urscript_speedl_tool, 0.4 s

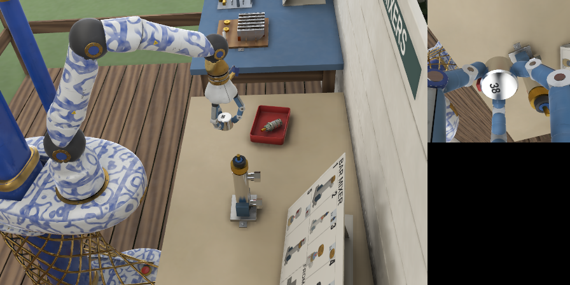R -71 966 1120, 2 100 0, 51 -1 -86, 37, tips 0 -26 145, 23 14 145, -23 13 145. Base. Camera 1227, -7 68 73, 99 11 0

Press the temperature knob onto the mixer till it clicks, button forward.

speedl(in_tool([-0.068, 0.221, -0.050, 0.00, -0.01, -0.28]), a=5)
rq_move(216)
set_thumb([0.000, 0.000, 0.000])
set_index([0.000, 0.000, 0.000])
set_middle([0.000, 0.000, 0.000])
set_base([0.000, 0.000, 0.000])
